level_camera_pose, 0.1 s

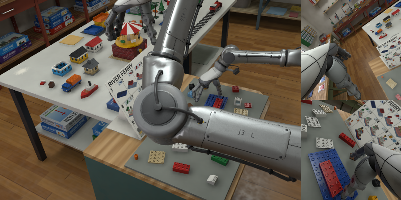R 226 893 1190, 5 100 0, -98 5 -17, 104, tips 9 -10 133, 26 113 135, 7 113 135, -11 44 72. L -65 358 766, 0 100 0, 91 0 -42, 104, tips 9 10 133, 25 -112 135, 6 -113 135, -11 -113 131. Base. Camera 957, -4 60 80, 100 6 0
R557723548505600500402505483104t500500500i500500500m500500500r500500500 L484589441500600500591500458104t500500500i500500500m500500500r500500500 B500500500

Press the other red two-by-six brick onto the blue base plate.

R550723544504600499400504509104 L484590441500600500591500458104
